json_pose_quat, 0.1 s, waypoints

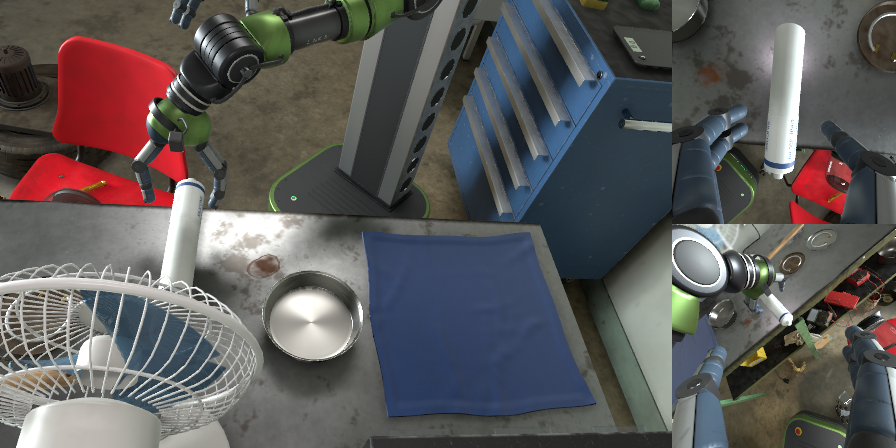R 556 -8 241, 66 37 -66, 24 -93 -29, 126, tips 0 -75 146, 12 74 147, -12 74 147. L 754 140 87, 28 29 -92, 71 -71 -1, 81, tips 0 50 146, 12 -48 147, -12 -48 147. Camera 1056 613 726, -54 -33 -78, -66 74 14
{"right": {"position": [0.556, -0.008, 0.241], "rotation": [0.182, -0.908, -0.057, -0.372], "gripper": 0.126, "thumb": [0.000, -0.075, 0.146], "index": [0.012, 0.074, 0.147], "middle": [-0.012, 0.074, 0.147]}, "left": {"position": [0.754, 0.140, 0.087], "rotation": [0.081, -0.905, -0.374, -0.188], "gripper": 0.081, "thumb": [0.000, 0.050, 0.146], "index": [0.012, -0.048, 0.147], "middle": [-0.012, -0.048, 0.147]}}

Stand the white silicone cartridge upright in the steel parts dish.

{"right": {"position": [0.556, -0.007, 0.241]}, "left": {"position": [0.769, 0.153, 0.047], "rotation": [0.080, -0.905, -0.374, -0.189], "gripper": 0.073, "thumb": [0.000, 0.046, 0.146], "index": [0.012, -0.043, 0.147], "middle": [-0.012, -0.043, 0.147]}}
